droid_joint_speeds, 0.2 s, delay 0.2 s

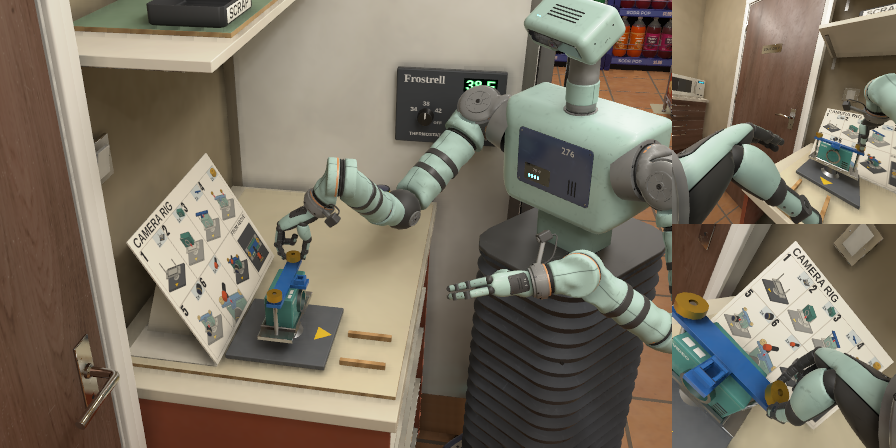R joints 56 9 0 83 36 -144 105, 601 -235 162, 0 -1 -100, 66 -75 0, 13, tips 8 22 105, 15 58 105, 6 37 60. L joints 12 31 -16 135 45 -56 85, 434 88 183, 26 -86 -45, -95 -16 -25, 81, tips 13 10 103, 18 -89 104, 3 -89 105. Torso joints 280. Base. Camera 1340 871 952, -54 -70 -48, -79 61 -1

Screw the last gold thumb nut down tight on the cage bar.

[0.00, 0.00, 0.00, 0.00, 0.00, 0.00, 0.00, 0.77, 0.004, -0.028, 0.000, -0.004, 0.023, 0.000, 0.000, 0.000, 0.000, 0.00, 0.00, 0.00, 0.00, 0.00, 0.00, 0.00, 0.00, 0.000, 0.000, 0.000, 0.000, 0.000, 0.000, 0.000, 0.000, 0.000, 0.000, 0.000, 0.000, 0.00]
